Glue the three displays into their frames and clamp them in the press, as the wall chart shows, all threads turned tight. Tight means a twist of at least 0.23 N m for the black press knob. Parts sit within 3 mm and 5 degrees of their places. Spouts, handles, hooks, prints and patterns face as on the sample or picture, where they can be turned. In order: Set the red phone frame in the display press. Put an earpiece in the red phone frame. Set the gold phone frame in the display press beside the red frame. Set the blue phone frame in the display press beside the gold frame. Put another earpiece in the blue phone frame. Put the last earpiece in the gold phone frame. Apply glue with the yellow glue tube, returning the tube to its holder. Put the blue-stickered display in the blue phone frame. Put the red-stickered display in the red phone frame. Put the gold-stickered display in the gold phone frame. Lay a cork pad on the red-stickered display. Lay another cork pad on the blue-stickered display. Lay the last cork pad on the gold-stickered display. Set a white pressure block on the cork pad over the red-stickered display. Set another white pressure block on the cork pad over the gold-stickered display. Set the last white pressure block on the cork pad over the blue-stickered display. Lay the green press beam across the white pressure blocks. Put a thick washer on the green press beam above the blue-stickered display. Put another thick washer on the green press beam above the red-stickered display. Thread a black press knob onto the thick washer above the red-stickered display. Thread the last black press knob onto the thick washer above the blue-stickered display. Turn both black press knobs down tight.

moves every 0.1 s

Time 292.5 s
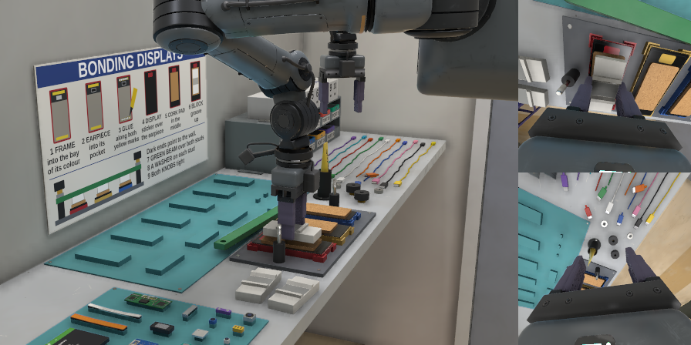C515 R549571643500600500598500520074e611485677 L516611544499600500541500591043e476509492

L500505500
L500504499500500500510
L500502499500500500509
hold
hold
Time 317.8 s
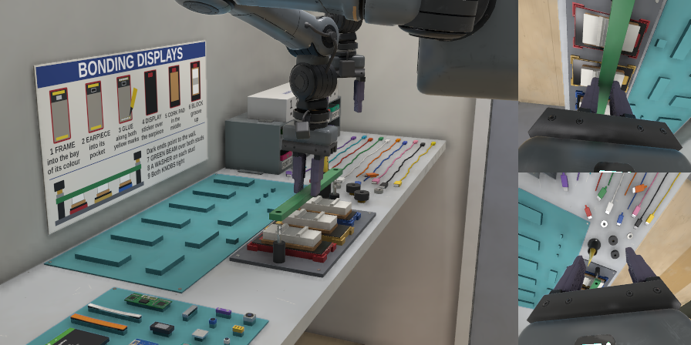C515 R549571643500600500598499520074e610485677 L524597562497600502409496542024e481496513

L500500499
hold
hold
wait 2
L500500500499499500500
L500502500
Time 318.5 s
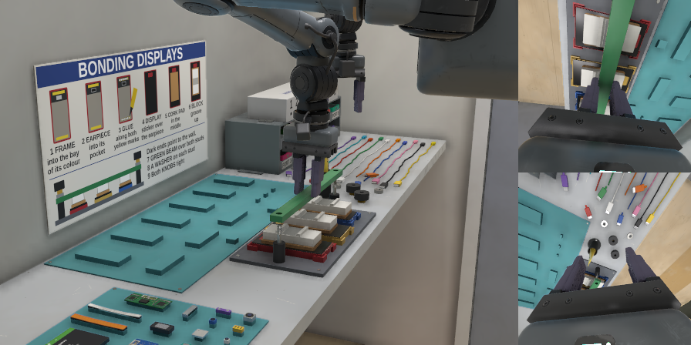C515 R549571643500600500598500520074e610485677 L524597562497600502409496541024e481497513

L500504500500499500500
L500506500
L500509500
L500511501
L500512500
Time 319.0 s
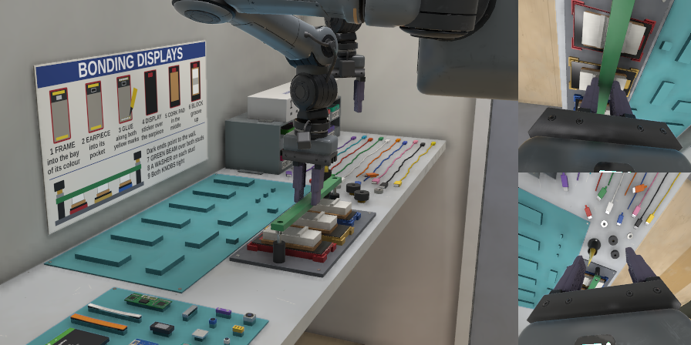C515 R549571643500600500598500520074e610485677 L524601562497600501408497540024e481500514

L500512500
L500510500
L500507500
L500505500
L500503500
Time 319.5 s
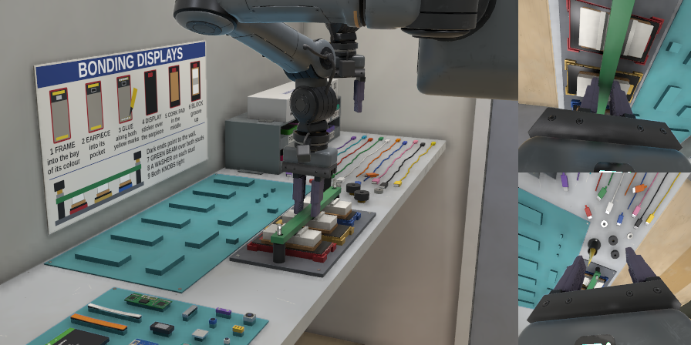C515 R549571643500600500598500520074e610485677 L524607562497600501408496540024e482504514

hold
hold
L499501499499500500510
L499501500499500500506
hold
hold
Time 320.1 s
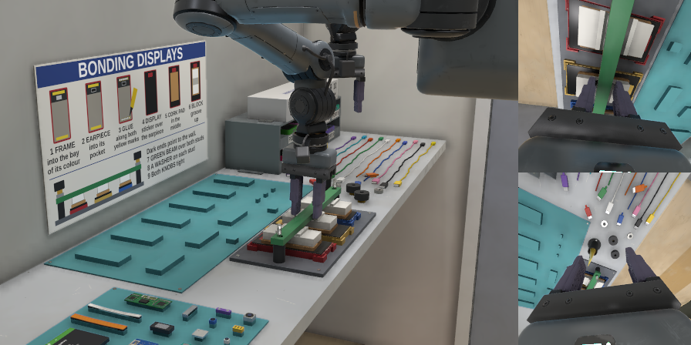C515 R549571643500600500598500520074e610485677 L524608562497600501408497540034e482505514

hold
hold
hold
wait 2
R505503499500501500460 L500495499
R511508498500502500500 L500490498
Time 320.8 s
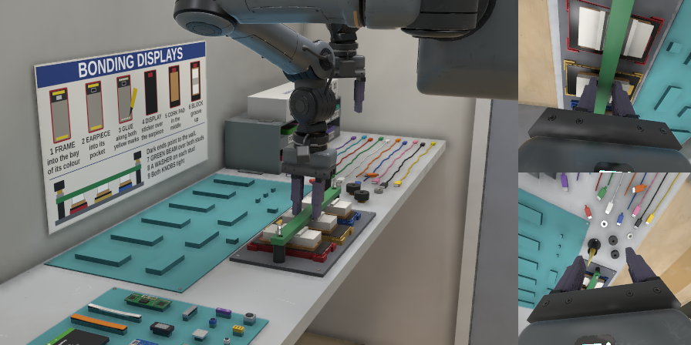C515 R550572643500600500598500519074e611485677 L524607562497600501408497540030e482504514

R518521498500502500500 L495486492500502500500
R524533497500502500500 L489484484500504500500e492483479
R526541496500503500500 L482485473500506500500e491482469
R527545496500503500500 L477486465499508500500e489483457
R526547496500503500500 L474487461499509499500e490484448
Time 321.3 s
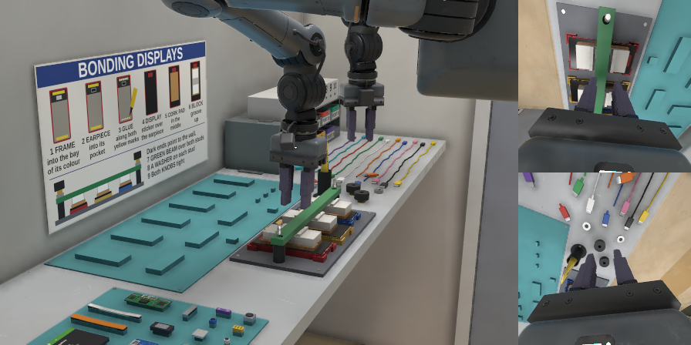C515 R562590642501600500599499514034e619496678 L517599551497600501413497548030e477496500

R525546496500503500500 L473489459500510499500
R521541497 L472491458500510500500
R516533498500502500500e516526497 L473491458499510500500
R510523500e513523498 L472491459499510499500
R507517501 L472493458499510499500
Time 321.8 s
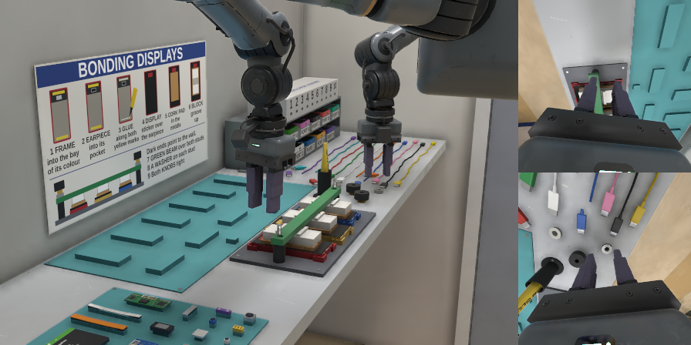C515 R573611640501600500599499510034e625506678 L501593528498600501423498564030e477490467

R502508500 L472494458499510500500e515495443
L472494458499510500500e519496447
L471496458500510500500e523500448
L472497457500510500500
L472497458499510500500
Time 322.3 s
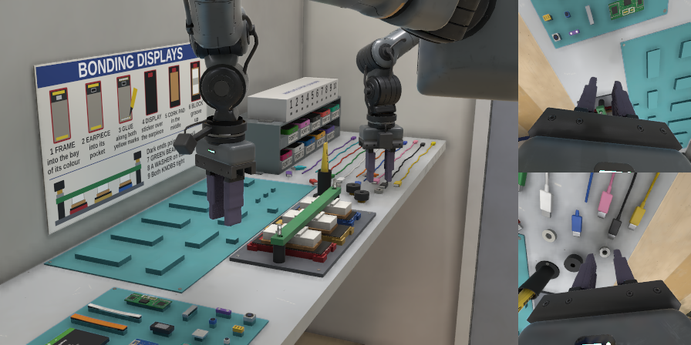C515 R573613640501600500599499510034e625507678 L486590504499600501437499578030e489490437

R500500500 L473499460499510500500
L476502465499508500500
L481505471500507500500
L488507481500505500500
L493507490
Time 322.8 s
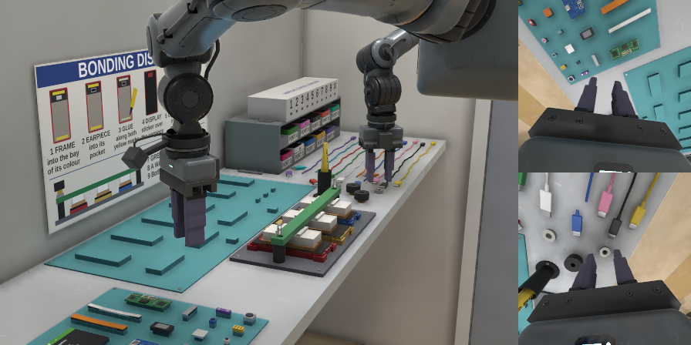C515 R573613640501600500599499510034e625507678 L474592486500600501449499586030e499495423

L497504497499501500500
L499501499
hold
hold
R500505500
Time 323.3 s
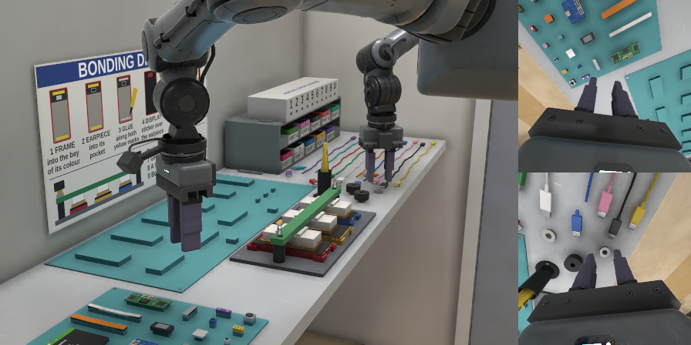C515 R573613640501600500599499510034e625507678 L473593485500600500450500586030e499495423

R500510500
R500513500
R500514500500500501500
R500511500
R501506500
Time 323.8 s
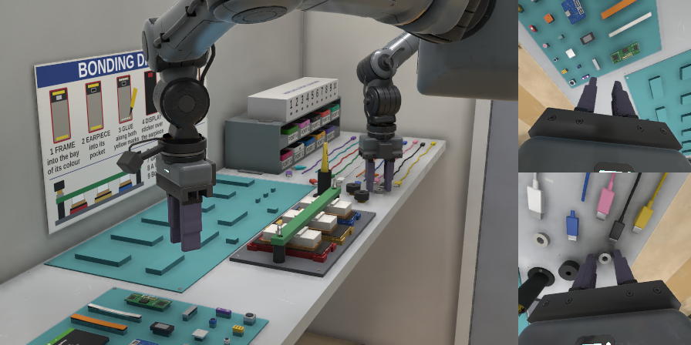C515 R573619640500600500599500510034e623509678 L473593485500600500450500586030e499495423

R500503500
hold
hold
R500500500500500500485
hold
hold
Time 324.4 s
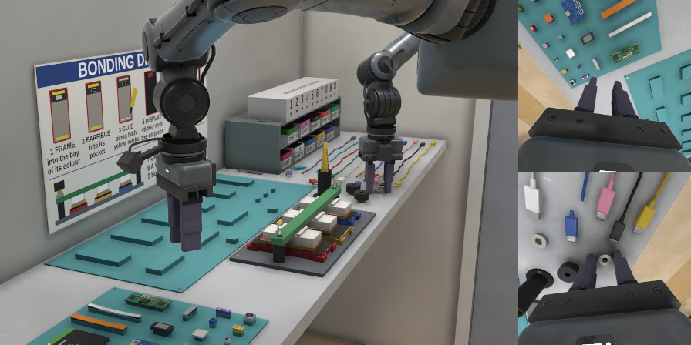C515 R573620640500600500599500510031e623510678 L473593485500600500450500586030e499495423

hold
hold
R500500500500500500495
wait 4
R500495500
R500490499
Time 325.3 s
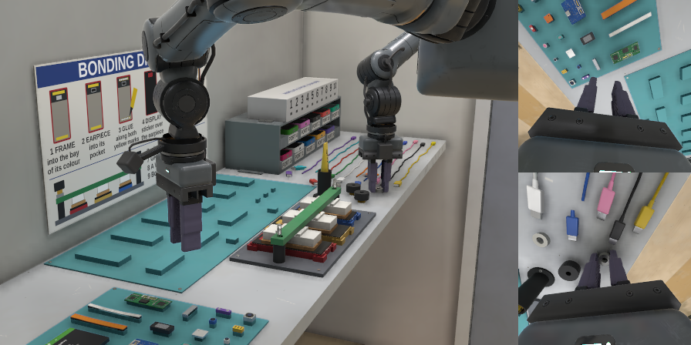C515 R573618640500600500599500510021e623509678 L473593485500600500450500586030e499495423

R497485495
R491481489
R484477482 L500500500
R479476475
R474476470
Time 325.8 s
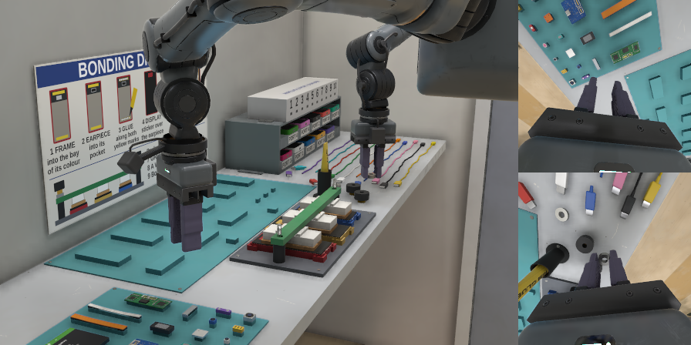C515 R565607631500600500599500510021e614507679 L474593485500600500449500586030e499495423

R472477467
R471479465
R471482464e439487488 Le500499500
R471485464e439482482 Le500498500
R471489466e445485479
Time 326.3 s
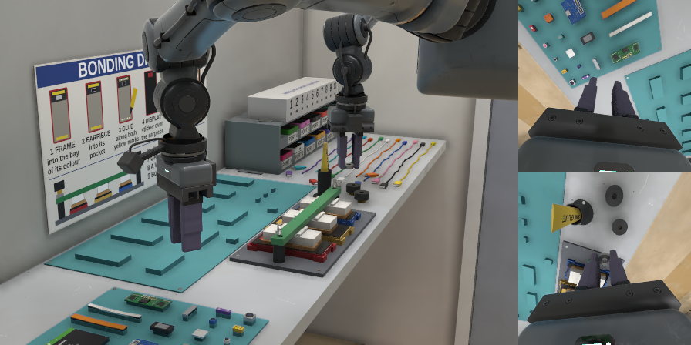C515 R549596611500600500599500511021e581501673 L473593485500600500449500586030e499495424

R476496471 Le501502498
R481502476
R489506486
R494507494
R498505498
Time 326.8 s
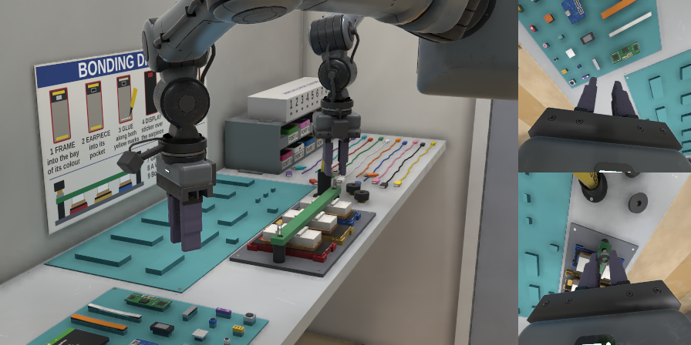C515 R542598602500600500599500510021e566501665 L473593485500600500450500586030e499495423

R500502499
R500501500
hold
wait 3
R500501501
R500503501
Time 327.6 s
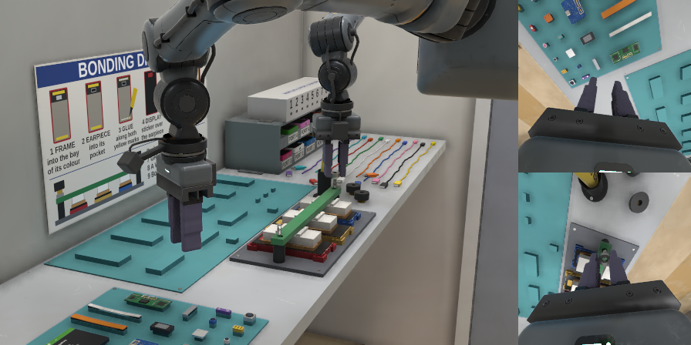C515 R542599602500600500599500510021e566502665 L474593485500600500449500586030e499495423

R500505500
R500506500
R501509500
R501511500
R500511500
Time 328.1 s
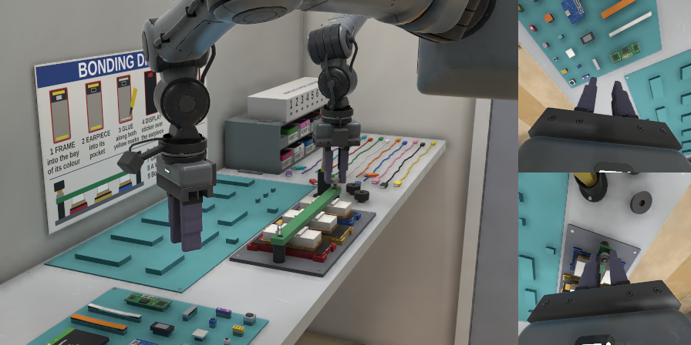C515 R542603602500600500599500510021e566505665 L474593485500600500449500586030e499495423

R500508500
R500505500
R500503500500499500510
R500501500500499500509
hold
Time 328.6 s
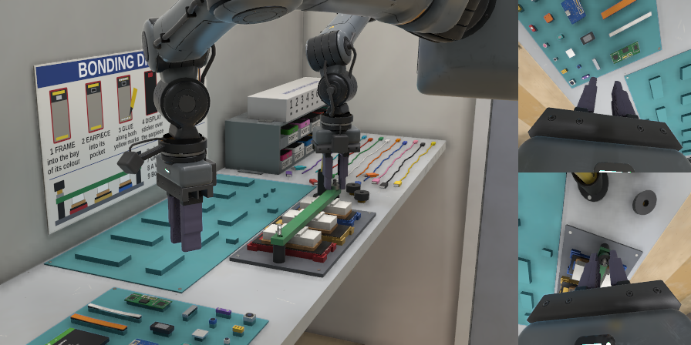C515 R542606602500600500599500511021e565507665 L474593485500600500450500586030e499495423

R500500500
hold
hold
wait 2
R500495500
R501489501
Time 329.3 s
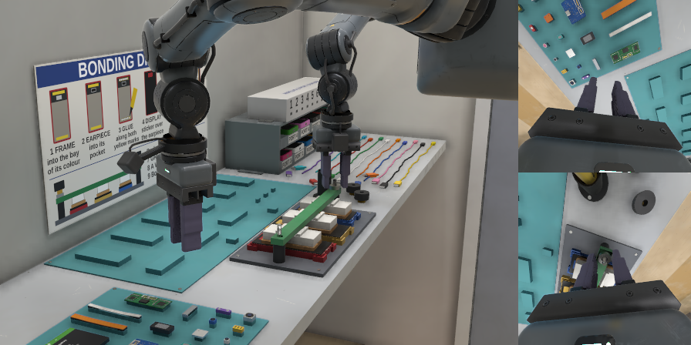C515 R542604602500600500599500511030e566506665 L474593485500600500449500586030e499495423

R506482505
R513479512500500500504
R523481523e534484518
R530486533
R529493542
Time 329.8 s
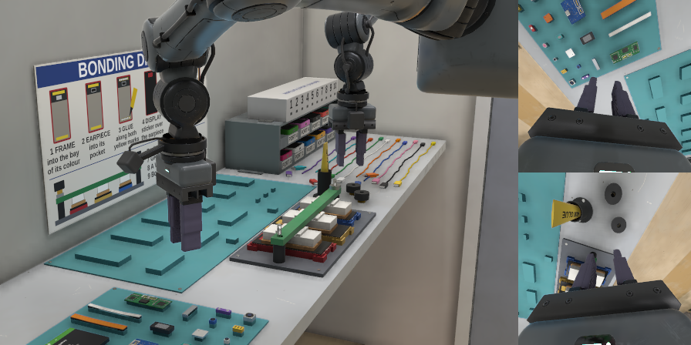C515 R553595614500600500599500511034e581499673 L473593486500600500450500586030e499494424

R522500548
R511506550
R499512551500501500500
R489518549
R484523544
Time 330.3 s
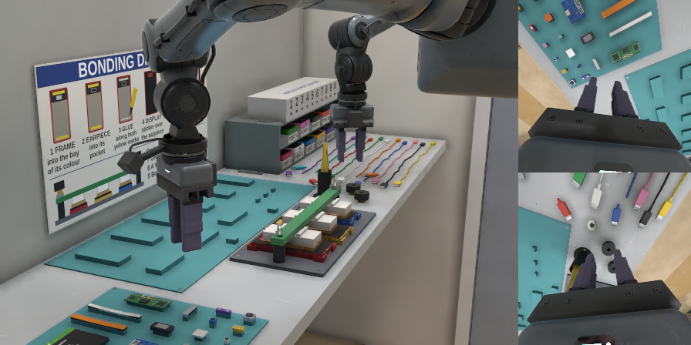C515 R554601642500600499599500510034e609502679 L474593485500600500449500586030e499495424

R484527533
R486527522
R491522512e488505499
R496514505e491501499
R499506501e497500500
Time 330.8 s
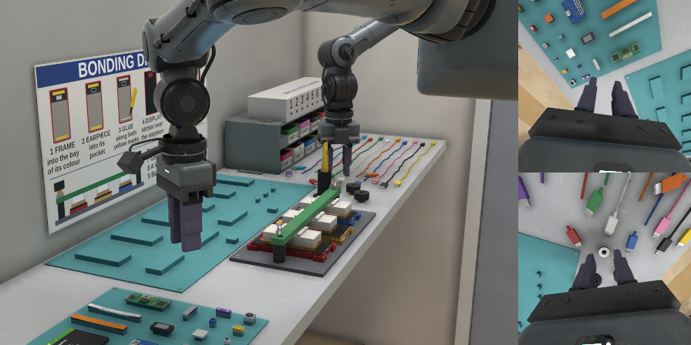C515 R549612651500600500599500511034e606505678 L474593485500600500450500586030e499495423

R500502500e500500500
Re500500500
hold
hold
hold
R499505499
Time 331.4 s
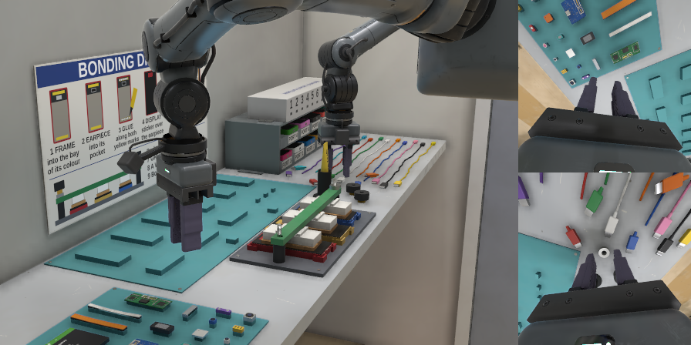C515 R549613651500600500599500510034e605505678 L474593485500600500449500586030e499495423

R499509500
R500513500
R500514499
R500511499
R499506500
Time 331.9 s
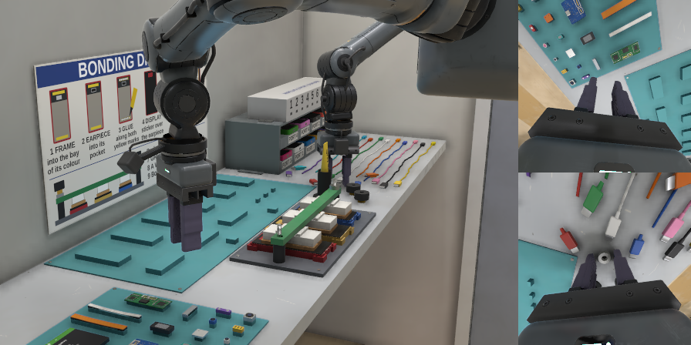C515 R549619650500600500599500510034e603508678 L474593485500600500449500586030e499495423

R500503501
hold
hold
R500500499500500499484
hold
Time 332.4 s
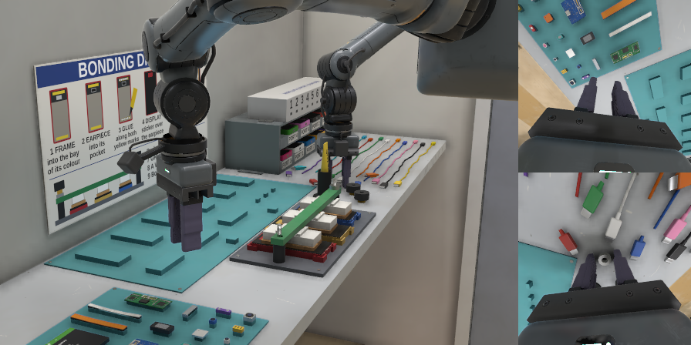C515 R549620651500600500599500510034e602508678 L474593485500600500450500586030e499495423

hold
hold
hold
hold
hold
hold
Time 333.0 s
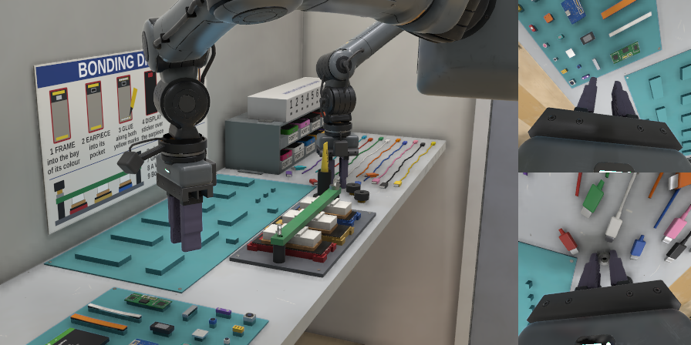C515 R549620650501600500599499510021e602508678 L474593485500600500449500586030e499495423

R500495501500500500496
R500488501
R500478500
R500470499
R499461500
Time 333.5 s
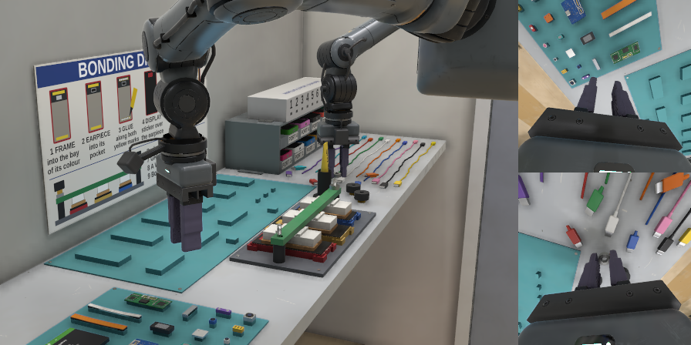C515 R549611650501600500599500510021e606505678 L474593485500600500450500586030e499495423

R499453498
R497450492
R495452484e498480500
R491457473e484475498
R487464464e470468494
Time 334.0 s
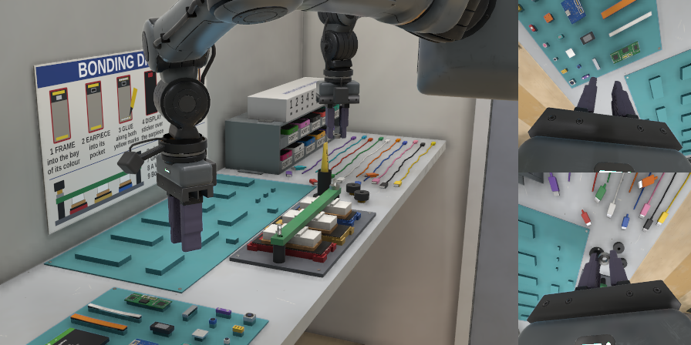C515 R546585643500600500599500510021e606494678 L474593485500600500449500586030e499495423

R486473458e462467490
R485481454e457474487
R484488451e453476483
R483493449e450476477
R483497449e449482473
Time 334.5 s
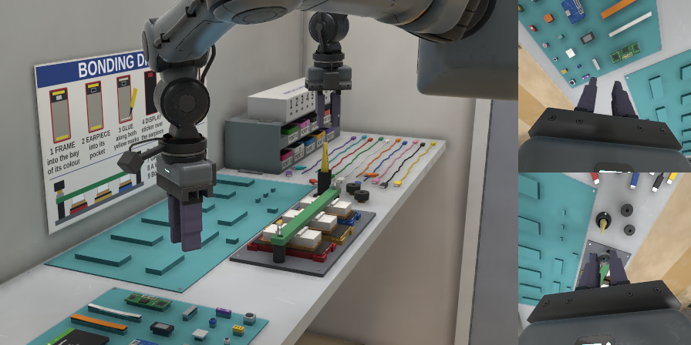C515 R538575617501600500599499510021e581479669 L473593485500600500449500586030e499495423

R483500449
R483503449
R483505449
R483506450
R484508450e459505459
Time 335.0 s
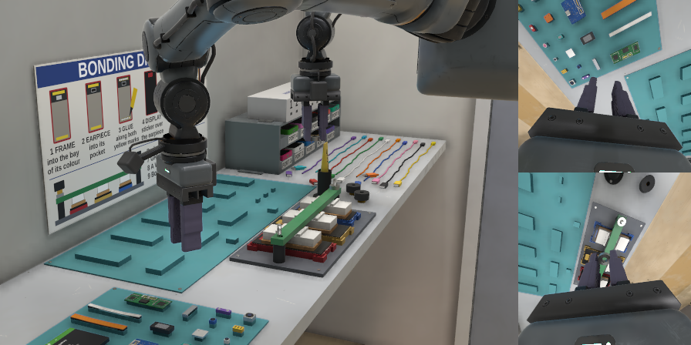C515 R529577589501600500599499510021e554478651 L473593485500600500449500586030e499495424

R484510450e462506456
R483511451e466509455
R484513452e470512455
R484514451e474512455
R484515451
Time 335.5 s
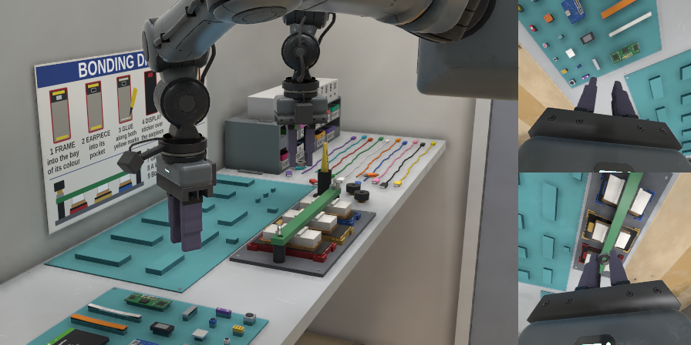C515 R520584561501600500599499510021e536483626 L473593485500600500450500586030e499495424

R484517452500500501500
R485518453
R485519455
R487519461
R490518469
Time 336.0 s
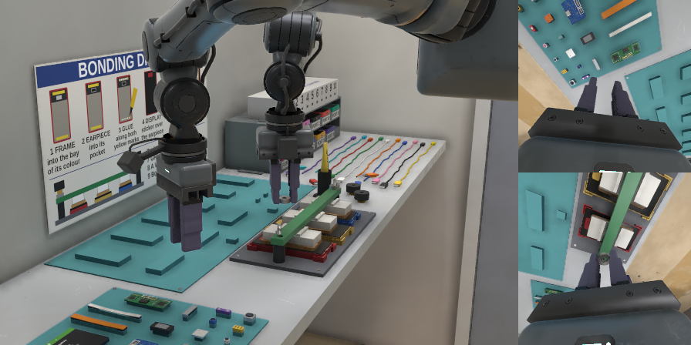C515 R512593538501600500599499510021e528493600 L473593485500600500449500586030e499495423

R493515480
R496510490
R499505496
R500502499
R500501500
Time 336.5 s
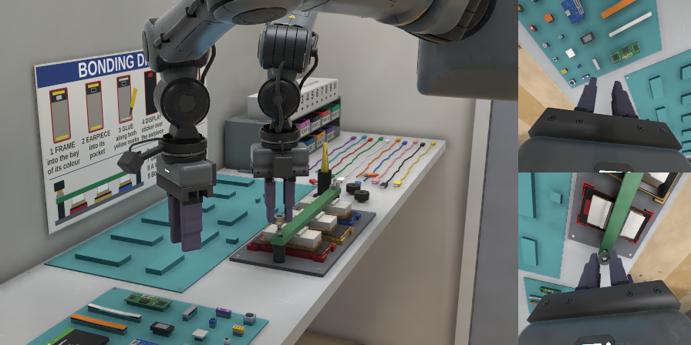C515 R510599530500600500599500510021e527497594 L474593485500600500450500586030e499495423

hold
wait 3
R500501500
R500503499
R500504499500499500500
R500506500
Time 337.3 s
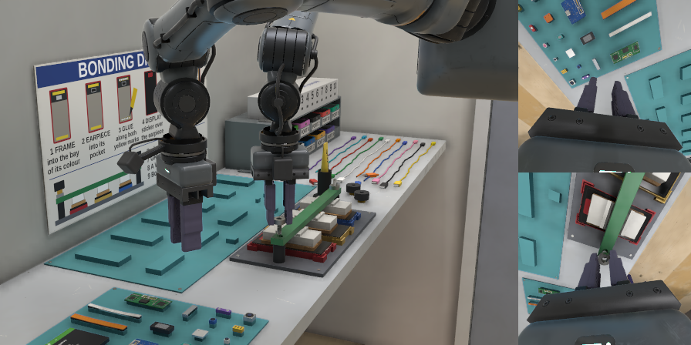C515 R510600530500600500599500511021e527497593 L474593485500600500449500586030e499495423

R500509501
R500511500
R500510500
R500508500
R500506500
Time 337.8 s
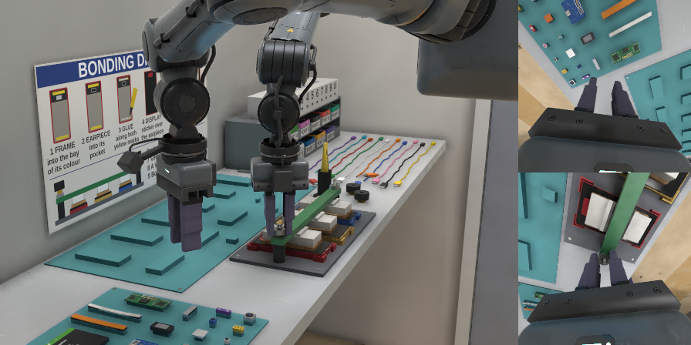C515 R510605530500600500599500511021e527501592 L474593485500600500449500586030e499495423

R500503500500500500510
R500501500500500500509
hold
hold
hold
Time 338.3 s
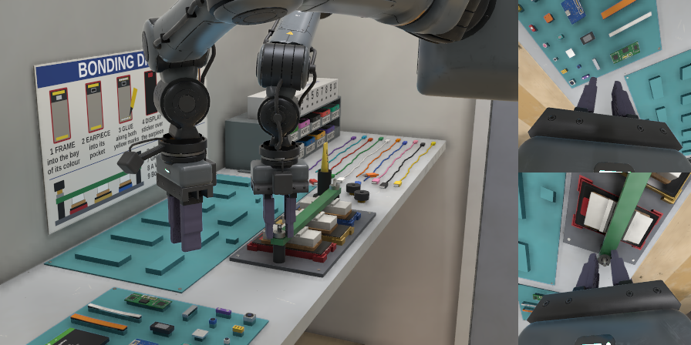C515 R510606530501600500599499511025e527501592 L473593485500600500450500586030e499495423

hold
hold
hold
R500495500
R500490501
R502483505
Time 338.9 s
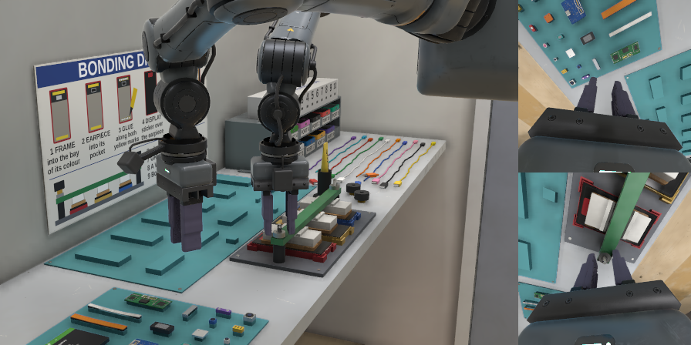C515 R510604530500600500599500511030e527500593 L474593485500600500450500586030e499495423

R506479511
R512478523
R518480533500500500516
R522483540
R524488542
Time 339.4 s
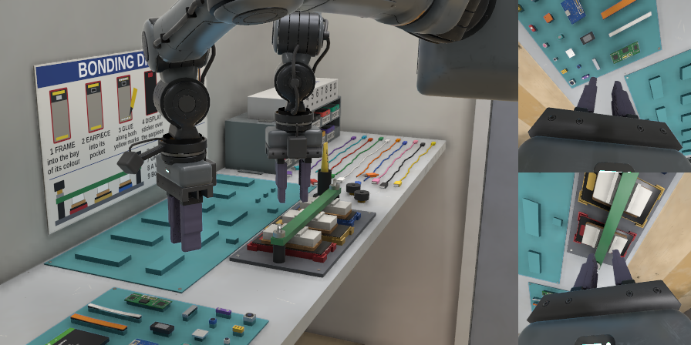C515 R517593544500600500599500511030e529492610 L473593485500600500450500586030e499495423

R524491543
R524494544e516489543
R525497545
R525498544
R525500544
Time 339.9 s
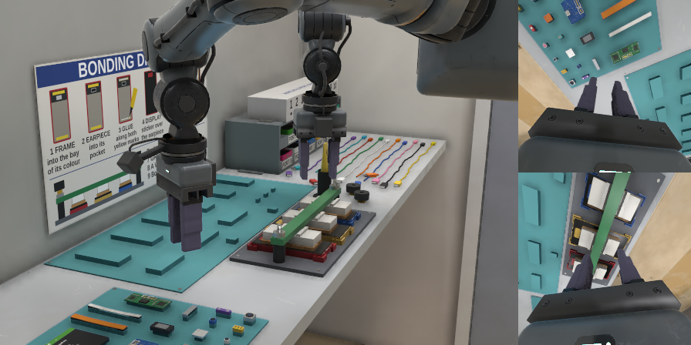C515 R531590569500600500599500511046e539488634 L473593485500600500449500586030e499495423

R524501544
R524503545e531497540
R524504545
R524506544
R525509543
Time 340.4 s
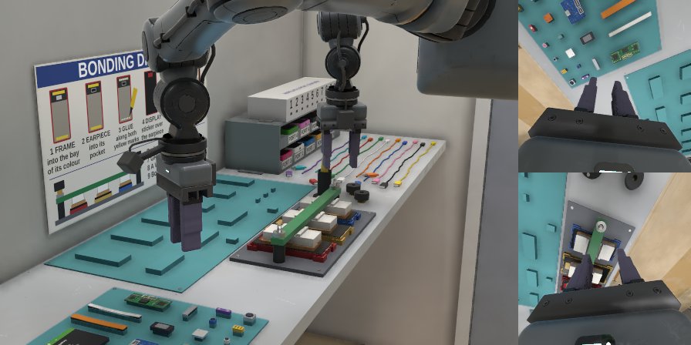C515 R544591594500600500599500511046e558488658 L473593485500600500449500586030e499495423

R525511543
R524514542e549508530
R522519540e551517527
R520522537e554528524
R516525529e545531517
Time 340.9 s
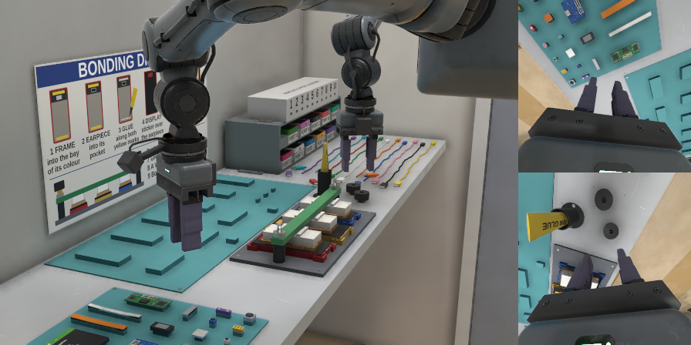C515 R557600616500600500599500511046e586497675 L473593485500600500450500586030e499495423

R511526520e530525509
R505520510
R502513504
R500507501
R499502500500501500500
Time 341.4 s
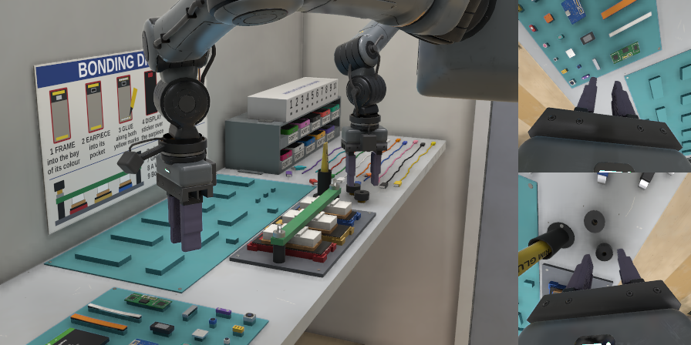C515 R560610622500600500599500511046e595505677 L474593485500600500449500586030e499496423

hold
hold
hold
R500505499
R500511499e501510501
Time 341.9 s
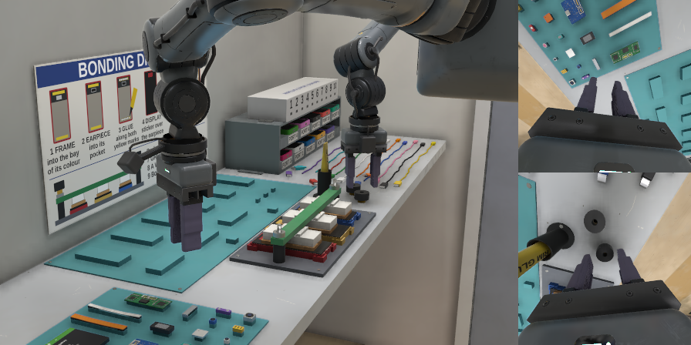C515 R560612622500600500599500511046e594506677 L474593485500600500449500586030e499496423

R501516499e504518500
R501517500e501514499
R500513500e499507500
R499508500
hold
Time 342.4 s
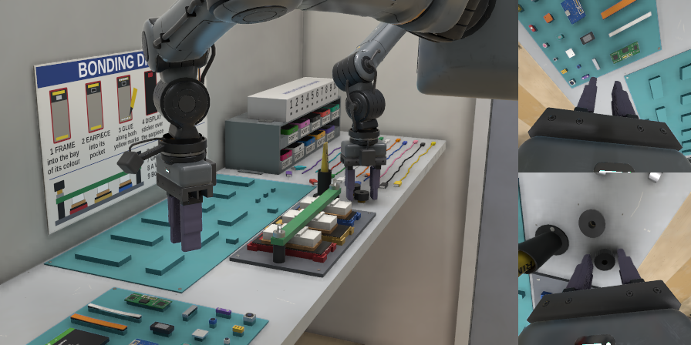C515 R560618622501600500599499511046e594512676 L473593485500600500450500586030e499495423

hold
R500500500500500501483
hold
R500500500
hold
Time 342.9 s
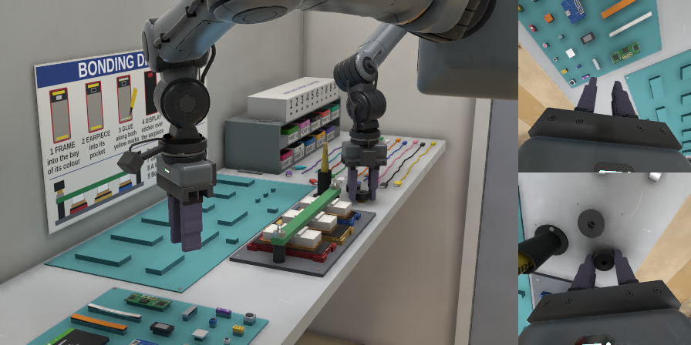C515 R560618622500600500599500511036e595512676 L474593485500600500450500586030e499495423

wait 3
R500500500500500500495
hold
hold
R500495500
R500489498
R499483491
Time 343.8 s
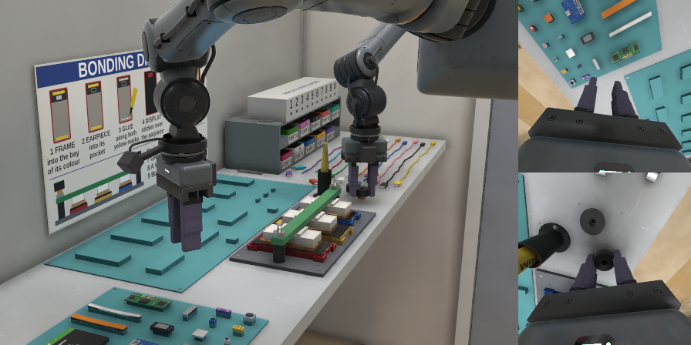C515 R560616621499600500599501510032e595511677 L474593485500600500450500586030e499495423

R498480480
R496479467
R494480457
R492483452e437496473
R490485450e431488463
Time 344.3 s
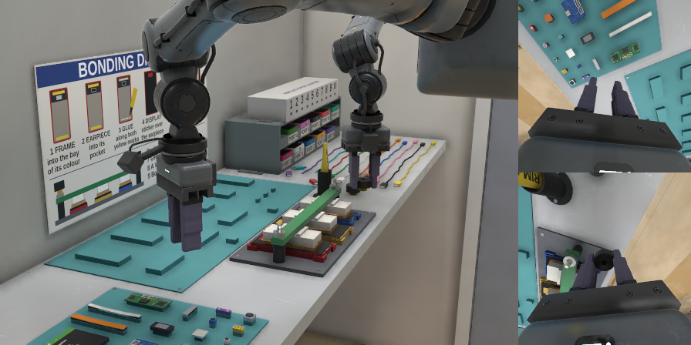C515 R557604600499600500599500511032e572509669 L474593485500600500449500586030e499495424

R487487450500500499500e433485456
R484488450e440481449 Le501501498
R482489450e449479447 Le501500498
R479490452e460485449
R477491453
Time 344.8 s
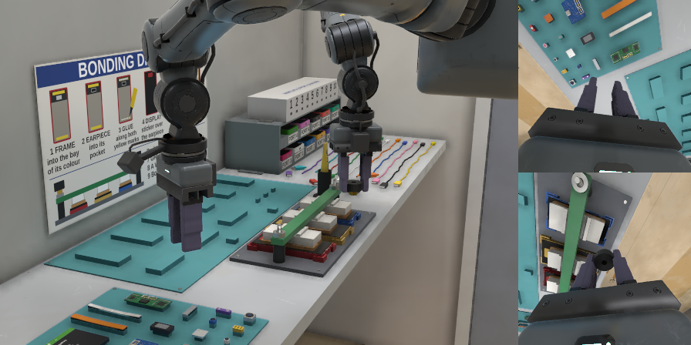C515 R547598572500600500599500511032e541499641 L474593485500600500450500586030e499495424

R474492453e475490455
R471493455e479483453 Le501501499
R469493457e484488457
R466494459e488495460
R465496460
